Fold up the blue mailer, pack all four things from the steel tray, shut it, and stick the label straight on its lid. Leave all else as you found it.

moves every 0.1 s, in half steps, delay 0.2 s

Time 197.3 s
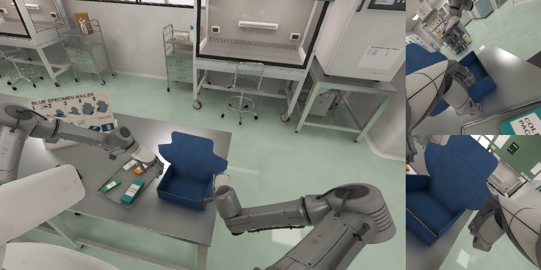C542 R523690367502597523505477597000t523548587i519551634m507547581r489544572e592605298 L440696394507600500405506529056t513485634i525413635m507413635r489412631e353600365

R538482446504484500500e534478415 L410508475505508502500
R524488466503490501500 L447510483
R509498487 L483514493
L501512502t500501500
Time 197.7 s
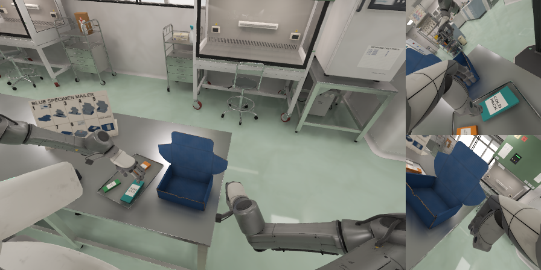C542 R532686355499597526493474596000t523548587i519551634m507547581r489544572e601600278 L419697388506600505407504535063t512489634i525409635m507409635r489409631e338598355

R501500502
L499498498
hold
hold
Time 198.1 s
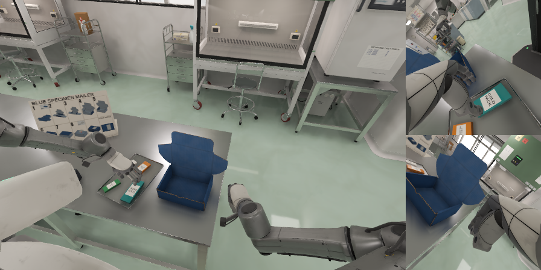C542 R534686354498597526491474596000t523548587i519551634m507547581r489544572e602599276 L417700388506600505407504536065t512490634i525408635m507409635r489408631e338599355

hold
L502500499
R500500500
hold
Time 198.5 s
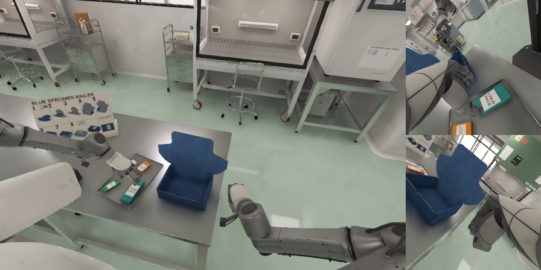C542 R533686353498597526491474596000t523548587i519551634m507547581r489544572e602599276 L416700388506600505407504536065t512490634i525408635m507409635r489408631e338599355

hold
L497536499i500499500m500499500r500499500
L496574502
L498578501
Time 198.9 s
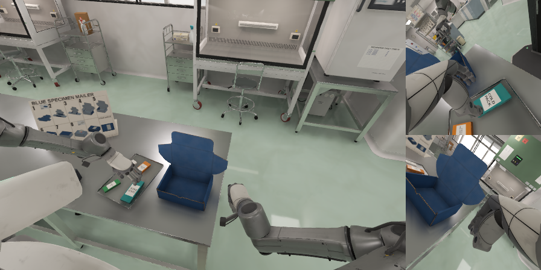C542 R533686354498597526491474596000t523548587i519551634m507547581r489544572e602599276 L417700388506600505407504536065t512490634i525408635m507409635r489408631e338599355

R500498500 L498562501
L497548499
L500536496
L500518496
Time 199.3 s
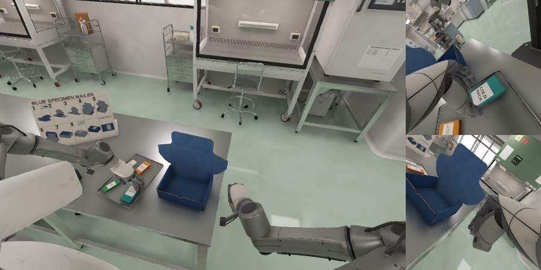C542 R533686354498597526491474596000t523548587i519551634m507547581r489544572e602599276 L416715389506600504407504536066t512490634i525408635m507408635r489407631e340610357

hold
L500500500
hold
L499498498
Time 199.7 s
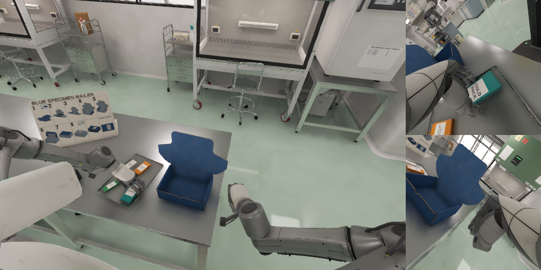C542 R533686354498597526491474596000t523548587i519551634m507547581r489544572e602599276 L416720388506600505407504536066t512490634i525408635m507408635r489407631e341614357

L493498499
L486498502
L482498504
L484498503
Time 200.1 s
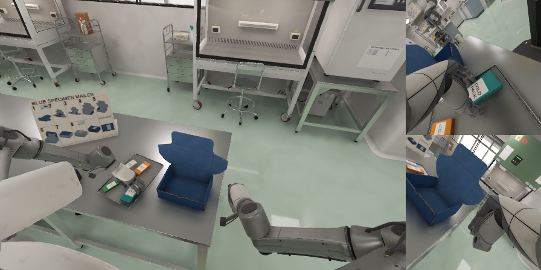C542 R534686354498597526491474596000t523548587i519551634m507547581r489544572e602599276 L415721389506600505407504536066t512490634i525407635m507408635r489407631e341614357

L490498503
hold
L505498497
L513500494
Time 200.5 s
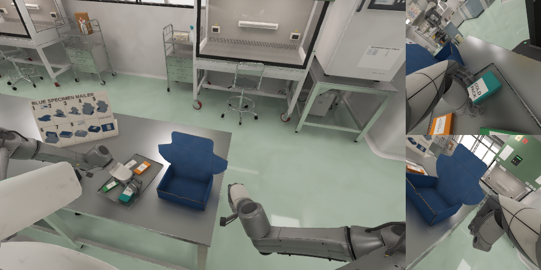C542 R533686354498597526491474596000t523548587i519551634m507547581r489544572e602599276 L412721390506600505407504536066t512490634i525407635m507408635r489407631e340614356

L510504493
L505506496
L501504497
hold
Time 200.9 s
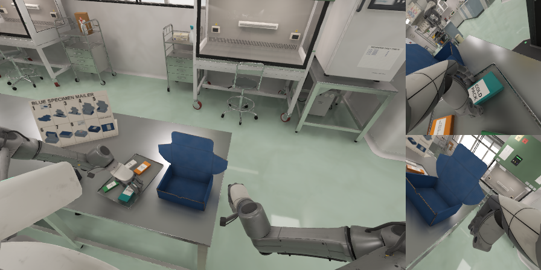C542 R534686354498597526492474596000t523548587i519551634m507547581r489544572e602599276 L414721389506600505407504536066t512490634i525407635m507408635r489407631e340615357

hold
Lt501496500i500504500m500504500r500504500
Lt501495500i500506500m500505500r500505500
Li500506500m500505500r500505500
Lt501495500i500505500m500505500r500505500
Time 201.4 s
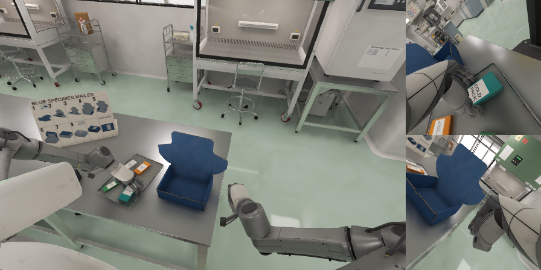C542 R534686354498597526491474596000t523548587i519551634m507547581r489544572e602599276 L414722389506600505407503536064t512490634i525410635m507410635r489409631e341615357

Lt501495500i500505500m500505500r500505500
Lt501495500i500505500m500505500r500505500
Lt501495500i500501500m500505500r500505500
Lt500497500m500501500r500505500
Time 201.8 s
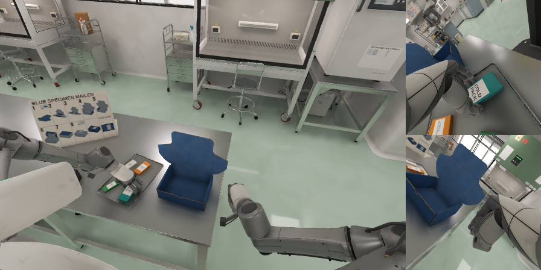C542 R533686354498597526491474596000t523548587i519551634m507547581r489544572e602599276 L414722389505600505407503536054t512487634i525416635m507416635r489416631e341615357

Lt501490499i500504499m500501499r500501500
Lt501483498i500508499m500503498r500502500
Lt501481498i499508499m500505499
Lt501481498i499509499m500506499
Lt501481498r500503499
Lt501481498i500509499
Lt501481498
L501488497t501481498
L503464496t501481497
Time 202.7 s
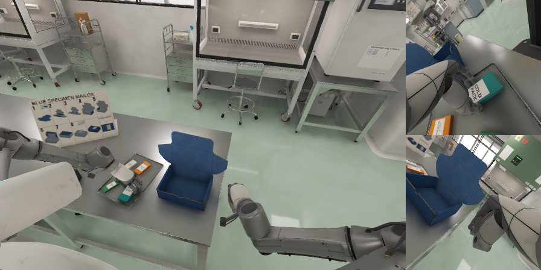C542 R533686354498597526491474596000t523548587i519551634m507547581r489544572e602599276 L414722389505600505407503536051t513485634i525418635m507418635r489418631e341615357

L503440496t501481497
L501424497t501481497
L501416497t501481498i499510499e490438494
L499414498500500500500t501482498
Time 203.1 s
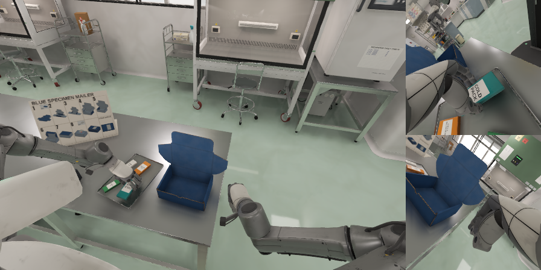C542 R533686354498597526491474596000t523548587i519551634m507547581r489544572e602599276 L414713389506600505407504536051t513485634i525418635m507417635r489418631e339610356

L499432498t501482498
L501468497t501481497r500502500
Lt501481497
L500498500t501481497
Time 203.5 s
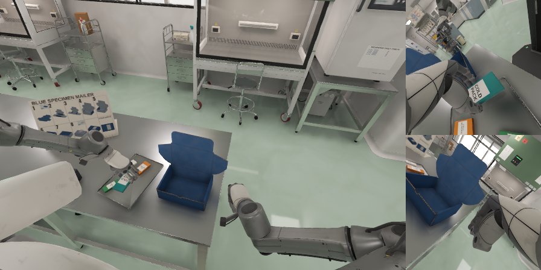C542 R534686354498597526492474596000t523548587i519551634m507547581r489544572e602599276 L414697389506600506407503536051t513485634i525418636m507418635r489418631e336597354

Lt501481497
Lt501482497
L507498497t501482497
L545496496t501482497
L588494498500498500500t501481497
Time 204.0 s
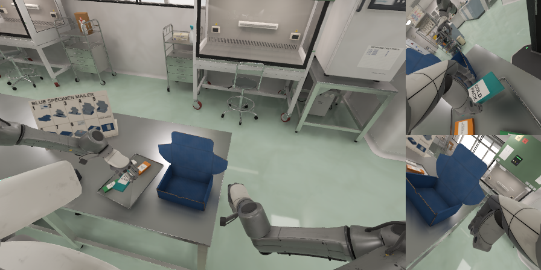C542 R533686354498597526491474596000t523548587i519551634m507547581r489544572e602599276 L414697389506600505407504536051t513485634i525418636m507417635r489418631e337597354

L607494497t501481497
L608494494500498500500t501482497
L606494493502496499500t501482497
L604492494t501482497
